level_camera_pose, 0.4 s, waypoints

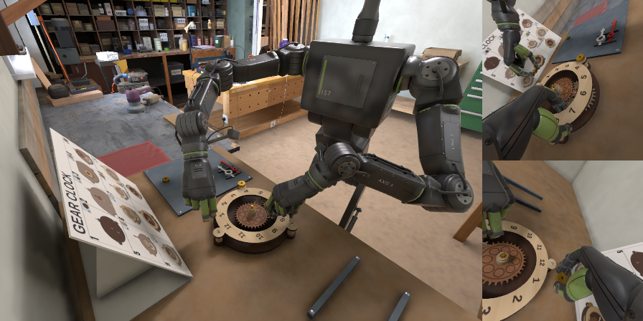R -78 426 417, 0 100 0, 23 0 -97, 17, tips 15 30 124, 23 61 125, 6 63 125, -10 43 56, -22 41 51. L 127 467 449, -2 100 0, 100 2 -5, 26, tips 15 -27 124, 23 -67 125, 6 -68 125, -10 -43 56, -22 -42 51. Base. Camera 1362, 1 54 84, 100 -2 0
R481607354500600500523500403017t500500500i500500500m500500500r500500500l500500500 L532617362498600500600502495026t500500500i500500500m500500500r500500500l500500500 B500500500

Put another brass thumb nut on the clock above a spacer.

R488609346501600500541500409002t499510497i499497499m500493497l501499501 L532617362498600500600502495011t500484496i499508498m500508497
